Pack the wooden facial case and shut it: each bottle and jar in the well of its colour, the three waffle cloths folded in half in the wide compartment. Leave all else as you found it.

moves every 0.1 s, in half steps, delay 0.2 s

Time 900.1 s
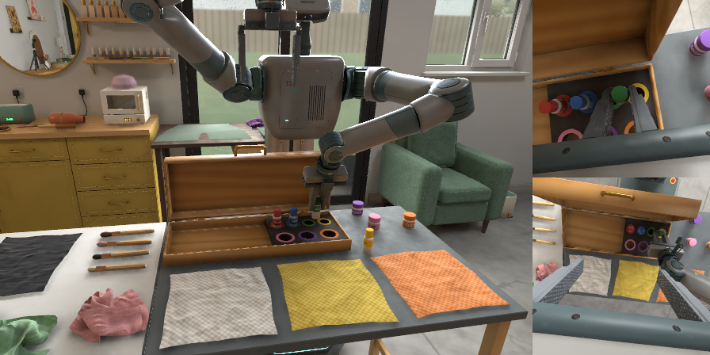C522 R499528495500600500599500517128e417476505 L539633518493591542599500517026e622537493

L482506498
L490502499
hold
hold
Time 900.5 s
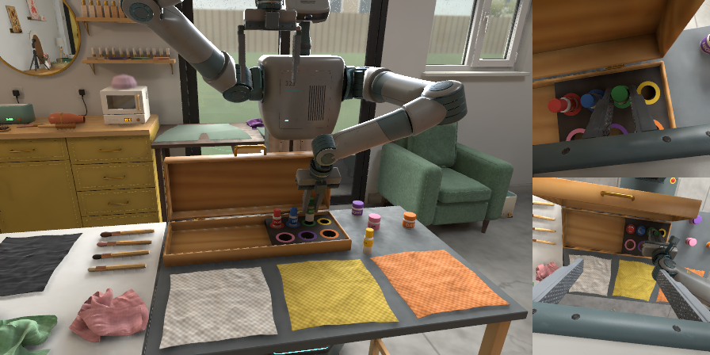C522 R499528495500600500599500517128e417476505 L534634517493591542599500517026e617539492

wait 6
L504500502
L504506502
L504510502
L502512502
L502512502
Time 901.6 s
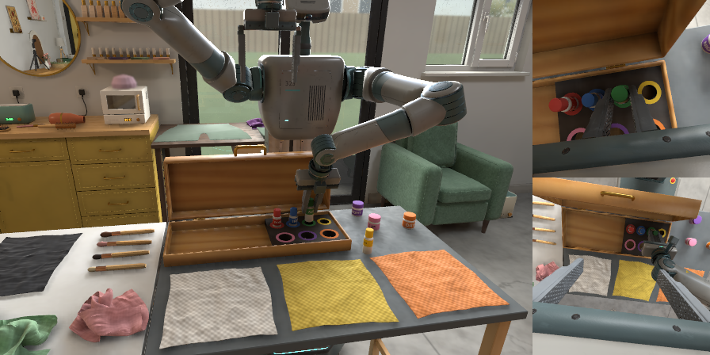C522 R499528495501600500599500517128e417476505 L534635517493591542599500517026e617539492

L502512502
L502514502
L502514500
L502514500
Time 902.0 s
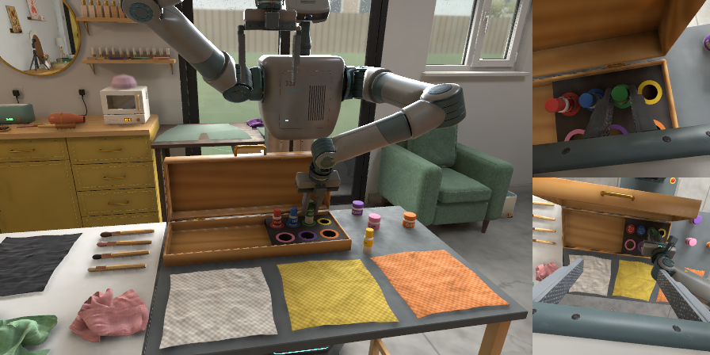C522 R499528495501600500599500517128e417476505 L534637517493591542599500517026e617541492

L502512502
L502512502
L502512502
L502514502
